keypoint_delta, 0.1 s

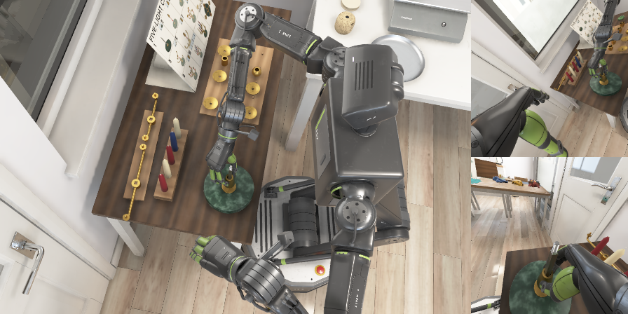R 43 1342 524, 29 90 -32, -70 -2 -71, 21, tips 16 28 124, 23 63 125, 5 64 124, -10 43 56, -22 42 51. L 23 1049 209, 0 100 0, 76 0 -65, 96, tips 15 12 123, 21 -106 124, 4 -106 125, -13 -107 122, -28 -104 102. Base. Camera 1448, 4 91 41, 100 -5 0

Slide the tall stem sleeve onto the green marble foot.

R500528502489500489510500510t500524492i499489496m500488495r500499500l500500500 L500500500 B500500500
